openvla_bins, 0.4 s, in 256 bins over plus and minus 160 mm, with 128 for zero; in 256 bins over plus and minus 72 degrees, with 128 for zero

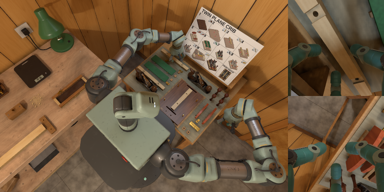R 469 145 1065, 0 39 92, -71 -65 27, 34, tips 0 -25 147, 22 12 147, -22 13 146. L 228 -281 1328, 10 29 95, -68 71 -15, 50, tips 0 33 147, 28 -17 146, -28 -17 146. Base. Camera 1153, 0 -39 -92

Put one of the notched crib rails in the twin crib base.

128 128 128 128 128 128 62 128 128 128 128 128 128 128 128 128 128 130 133 128 128 128 89 128 128 128 128 128 128 128 128 128 128 128 128
